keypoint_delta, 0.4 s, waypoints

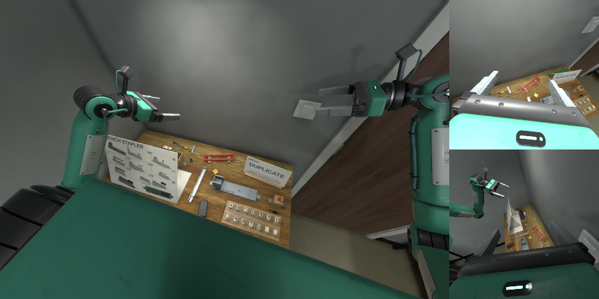R 275 271 377, -85 36 37, 44 11 89, 110. L -216 359 462, 52 57 64, 73 9 -68, 110. Base. Camera 836, -1 80 61, 100 1 0

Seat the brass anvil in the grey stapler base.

R490499506501502499501502499 L491504505501498500501500500 B516583607
